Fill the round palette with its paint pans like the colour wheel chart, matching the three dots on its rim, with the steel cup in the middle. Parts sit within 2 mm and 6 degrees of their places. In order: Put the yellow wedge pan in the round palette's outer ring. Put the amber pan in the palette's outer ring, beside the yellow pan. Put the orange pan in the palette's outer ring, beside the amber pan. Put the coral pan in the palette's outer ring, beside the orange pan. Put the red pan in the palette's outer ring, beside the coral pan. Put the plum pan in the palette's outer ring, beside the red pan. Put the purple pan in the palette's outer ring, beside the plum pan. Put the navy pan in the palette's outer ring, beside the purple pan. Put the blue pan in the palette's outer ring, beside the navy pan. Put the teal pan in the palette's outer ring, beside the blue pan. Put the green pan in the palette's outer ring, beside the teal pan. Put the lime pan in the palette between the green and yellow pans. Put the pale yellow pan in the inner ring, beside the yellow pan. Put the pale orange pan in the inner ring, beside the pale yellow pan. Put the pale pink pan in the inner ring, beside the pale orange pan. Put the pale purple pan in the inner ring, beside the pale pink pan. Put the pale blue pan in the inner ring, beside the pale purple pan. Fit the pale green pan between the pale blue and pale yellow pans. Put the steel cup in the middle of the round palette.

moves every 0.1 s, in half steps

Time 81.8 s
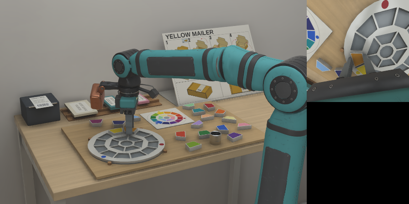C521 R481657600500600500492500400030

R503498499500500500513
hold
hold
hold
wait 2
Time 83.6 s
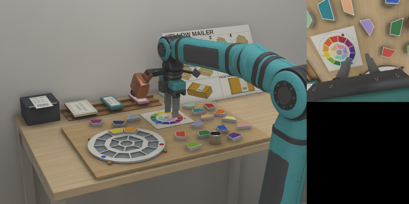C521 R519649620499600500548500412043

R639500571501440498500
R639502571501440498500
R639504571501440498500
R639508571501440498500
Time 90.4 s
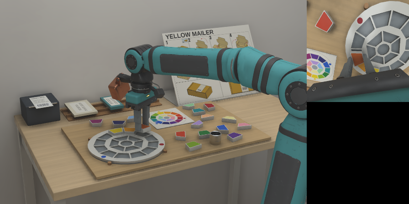C521 R491653596500600500443500418030

R503520499
R503520499
R503516499
R503512499
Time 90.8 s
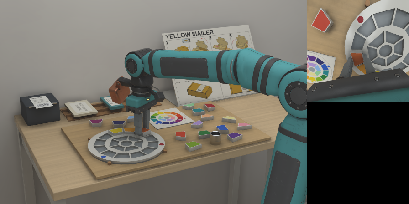C521 R491656596500600500443500418030

hold
R503504499
hold
hold
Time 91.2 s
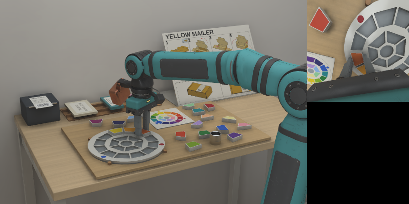C521 R491657596500600500443500418030

hold
R501498498500500500513
hold
hold
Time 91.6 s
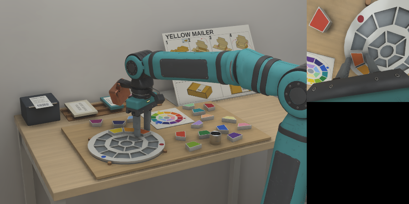C521 R491657596500600500443500418043

hold
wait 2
R503484497
R505472498500502500500
R520460496500514500500
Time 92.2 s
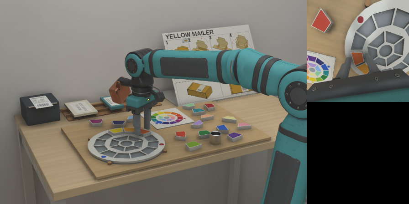C521 R492655596500600500443500418043

R537460495500530500500
R562466493500554500500
R583474491500572500500
R599486489500588500500
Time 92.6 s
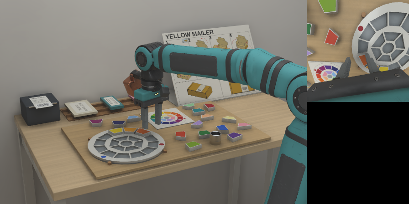C521 R501650595500600500422500438043

R608494489500596500500
R606504488501594498500
R596510490501586498500
R577516490501568498500
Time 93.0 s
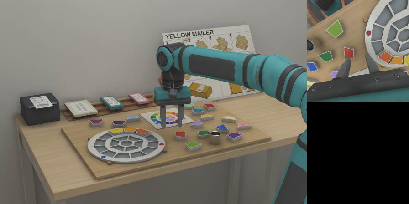C521 R517651594499600500401499483043

R558518493501550498500
R536518494501532498500
R521514496
R510510498
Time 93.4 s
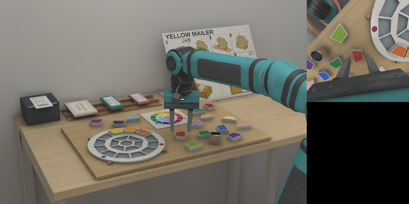C521 R523654593500600500400500502043

R503504497500502500500
R501500498
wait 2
R499506497
R498514499
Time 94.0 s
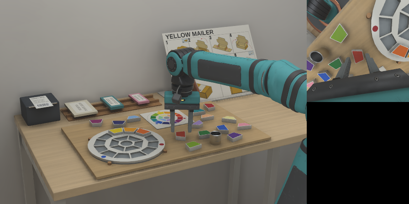C521 R523654593500600500400500502043

R498520499
R500522500
R501516498
hold
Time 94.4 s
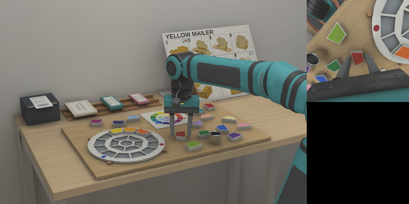C521 R523658594500600500400500502043

hold
R501498498500500500460
R501498498500500500460
R501498498500500500464
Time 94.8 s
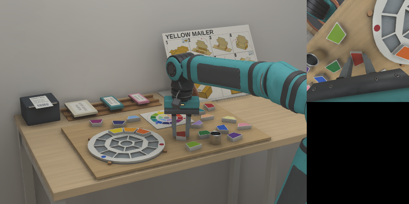C521 R523658594500600500400500502031

hold
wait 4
R499484497
R497470497
R487454494500492500500
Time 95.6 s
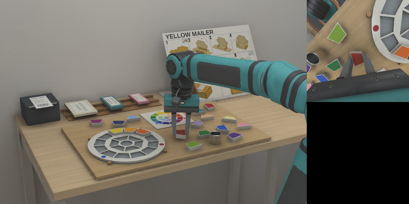C521 R523656593500600500400500502030

R470448489500484500500
R439452484500466500500
R413462479500452500500
R397480476500444500500
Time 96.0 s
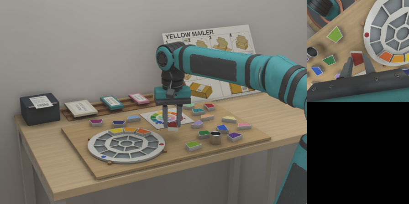C521 R514649591501600500401501484030

R397496476500444500500
R415510480499454502500
R437520483499466502500
R461520489499478502500
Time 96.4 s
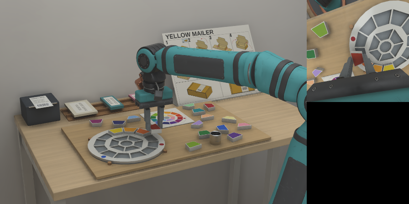C521 R500650589501600500408500460030

R479518493
hold
hold
hold
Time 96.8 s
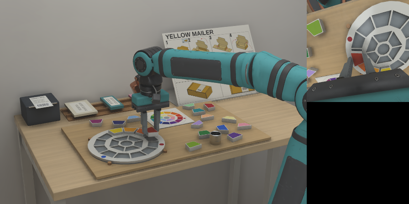C521 R498652588500600500410500457030

hold
R501508498
R501516498
R501522498
R501520498
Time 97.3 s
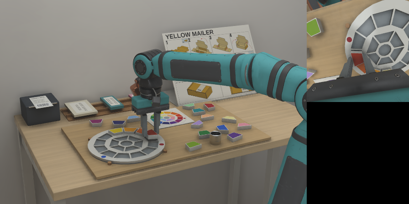C521 R498655588500600500410500457030

R501516498
R501512498
R501508498
hold
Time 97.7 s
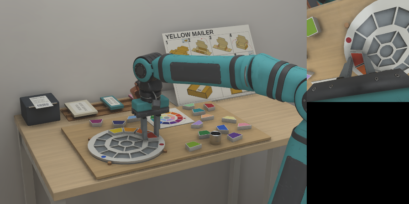C521 R498657588500600500410500457030

hold
hold
R501500498500500500513
hold
hold
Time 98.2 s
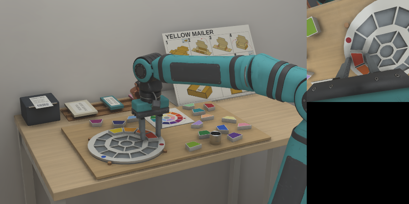C521 R498657588500600500410500457043

hold
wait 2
R502484496
R504470500502504501500
R514464513502520501500
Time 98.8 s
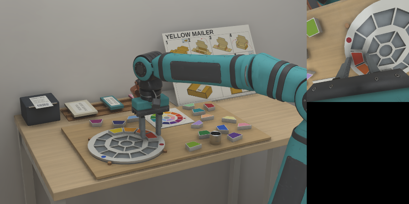C521 R498655588500600500409500458043

R526466529502540501500
R542474549500566500500
R552480565500588500500
R562484576500604500500
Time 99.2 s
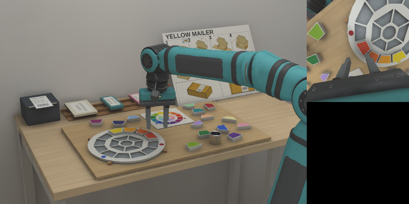C521 R505651596500600500400500492043

R569488586500616500500
R574490590500620500500
R575492593501624498500
R575494593501624498500
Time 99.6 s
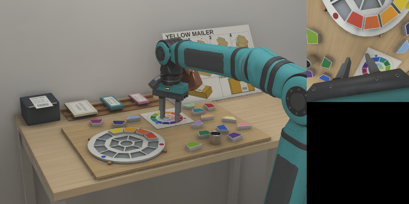C521 R516650610499600500416500555043

R575496593501624498500
R576496591501624498500
R577498592501624498500
R577500593501624498500
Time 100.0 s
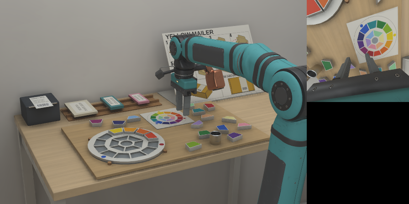C521 R528650625499600500470500595043

R577500593501624498500
R575502593501624498500
R576502591501624498500
R576504591501624498500
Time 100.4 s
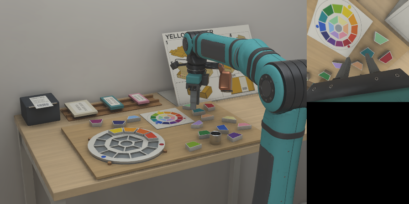C521 R539650639500600500537500593043

R574506590500622500500
R568508583500614500500
R560510573500600500500
R549510557501580498500
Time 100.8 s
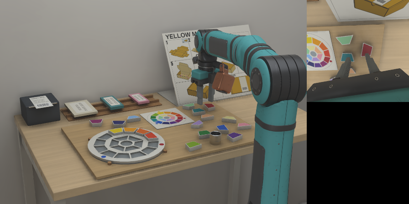C521 R550652653500600500584501555043

R538512543501560498500
R525510528501540498500
R514510517502524501500
R508506508502512501500
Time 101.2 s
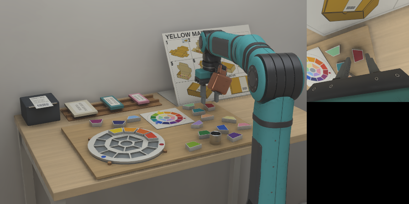C521 R554654658500600500594500534043

hold
R503500499500502500500
R501498498
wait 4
R499498497
hold
hold
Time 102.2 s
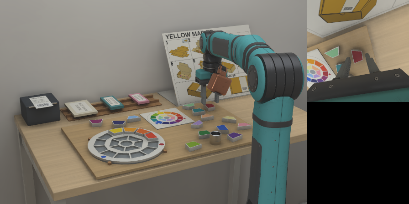C521 R554654658500600500595500533043

R499504497
R499512497
R499520497
R501522498
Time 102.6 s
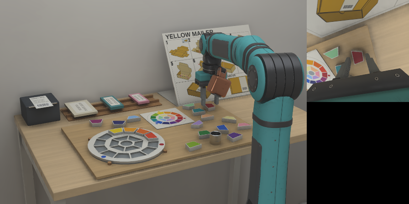C521 R554656658500600500595500533043

R501516498
hold
hold
R501498498500500500460
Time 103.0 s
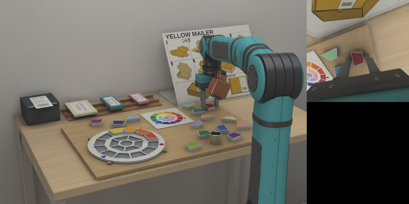C521 R554658658500600500595500533043

R501498498500500500460
R501498498500500500466
hold
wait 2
R500484500
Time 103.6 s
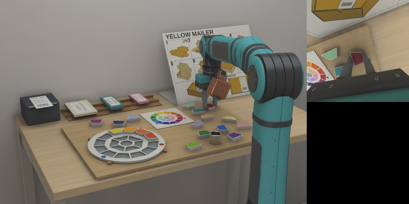C521 R554658658500600500595500533031

R497470497500496500500
R487458479500482500500
R473456457500460500500
R454462427500432500500
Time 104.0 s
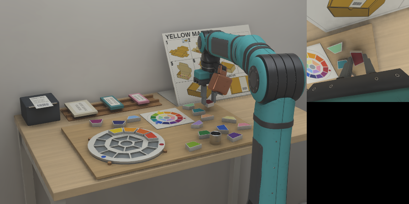C521 R552653654500600500590500544031

R437468402500408500500
R423476382500390500500
R416480370500378500500
R414486365500372500500
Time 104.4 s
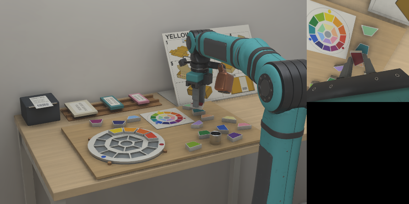C521 R540649637501600500550500587031

R413490362499368502500
R411492362499368502500
R411494362499366502500
R411496362499366502500
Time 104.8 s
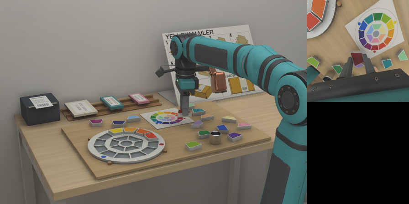C521 R525648615500600500479500598031

R411500362499366502500
R411502362499368502500
R412506364499370502500
R418508374499380502500
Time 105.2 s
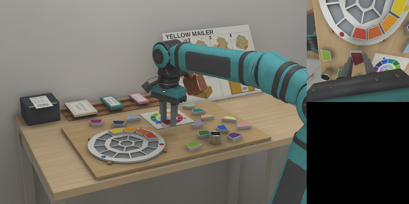C521 R511649594500600501420500559031

R428510387499392502500
R441512410497414501500
R456514432499434502500
R470514454499458502500
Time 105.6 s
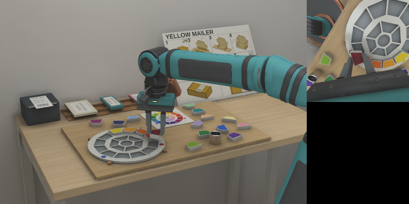C521 R502651580500600500401500516031

R482512472500476500500
R491508485500488500500
hold
hold
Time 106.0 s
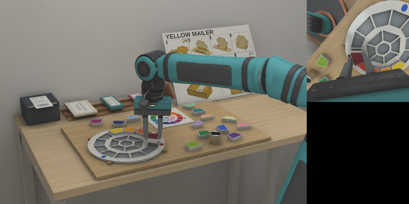C521 R500652578500600500400500508031

hold
R501506498500502500500
R501514498
R501520498
R501520498
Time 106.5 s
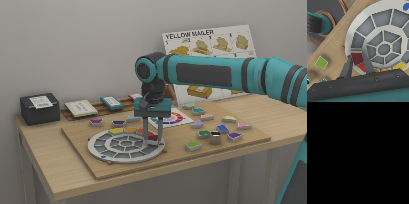C521 R500654578500600500400500508031

R501516498
R501514498
hold
R501504498
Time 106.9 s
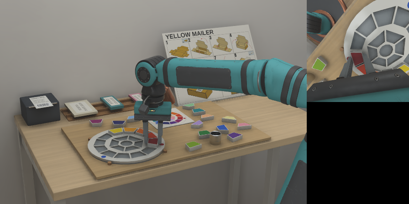C521 R500657578500600500400500509030

hold
hold
R501498498500500500513
hold
hold
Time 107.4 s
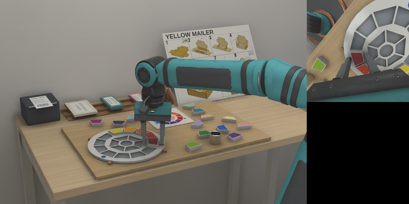C521 R500657578500600500400500509043

hold
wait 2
R501484498
R497472501500498500500
R484464512500482500500
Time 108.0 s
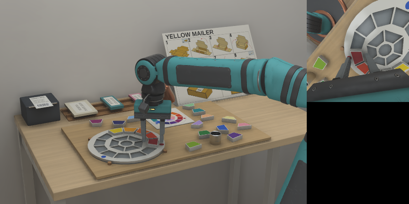C521 R500655578500600500400500508043

R465464528500462500500
R439472549500436500500
R418478566500416500500
R403484579500398500500
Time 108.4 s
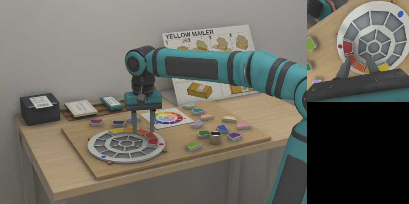C521 R491650586500600500403500474043

R393490588500388500500
R389494593500382500500
R386498594501380503500
R386500594499378502500
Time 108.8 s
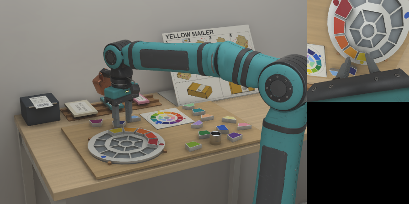C521 R473650601501600500438500421043

R389504593499380502500
R398508586500390500500
R408512577501402503500
R429512560501422503500
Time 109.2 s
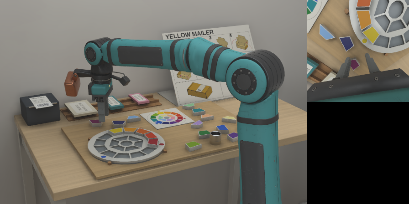C521 R457651614500600500494500400043

R447514544501440503500
R468514527500462500500
R482512516500478500500
hold
